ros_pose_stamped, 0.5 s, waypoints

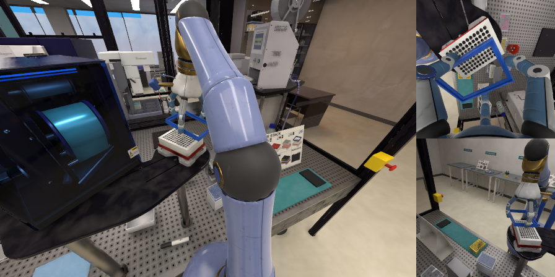R 442 28 557, 16 12 -98, 89 -45 9, 94, tips 0 -61 146, 41 21 146, -50 28 146. Base. Camera 22 117 765, 76 -31 -57, -38 -92 0
pose: {position: {x: 0.4416, y: 0.0278, z: 0.5568}, orientation: {x: -0.844, y: -0.526, z: -0.100, w: 0.009}}
gripper: {position: 0.0943}
thumb: {thumb_x: 0.0000, thumb_y: -0.0614, thumb_z: 0.1461}
index: {index_x: 0.0411, index_y: 0.0214, index_z: 0.1462}
middle: {middle_x: -0.0505, middle_y: 0.0280, middle_z: 0.1464}
base: {forward: 0.0000, left: 0.0000, turn_left: 0.000}

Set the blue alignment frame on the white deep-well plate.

pose: {position: {x: 0.4428, y: 0.0439, z: 0.5460}, orientation: {x: -0.846, y: -0.526, z: -0.090, w: 0.010}}
gripper: {position: 0.0787}
thumb: {thumb_x: 0.0000, thumb_y: -0.0403, thumb_z: 0.1456}
index: {index_x: 0.0328, index_y: 0.0108, index_z: 0.1443}
middle: {middle_x: -0.0354, middle_y: 0.0093, middle_z: 0.1444}
base: {forward: 0.0000, left: 0.0002, turn_left: 0.000}
